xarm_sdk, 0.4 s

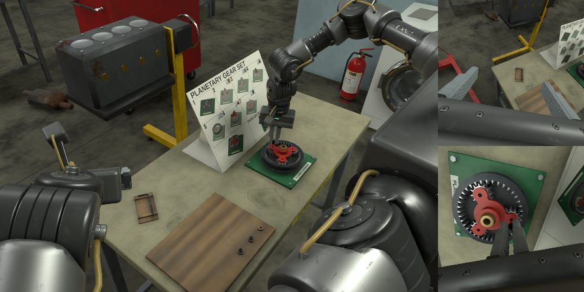R 535 -271 88, 0 0 -100, 87 49 0, 8. L 491 382 403, 72 -40 -56, -53 -84 -8, 110. Base. Camera 45 527 821, 53 -56 -64, -72 -69 1
right.set_servo_cartesian([535.4, -271.0, 87.6, -179.9, 0.0, 119.2])
right.set_gripper_position(64)
left.set_servo_cartesian([491.1, 381.7, 402.9, -171.6, -55.3, -39.2])
left.set_gripper_position(850)
base.move(0.0, 0.0, 0.0)

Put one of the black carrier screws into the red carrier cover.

right.set_servo_cartesian([535.1, -269.7, 84.1, -180.0, 0.1, 119.2])
right.set_gripper_position(1)
left.set_servo_cartesian([491.0, 382.3, 403.1, -171.6, -55.3, -39.1])
base.move(0.2, 0.0, 0.0)
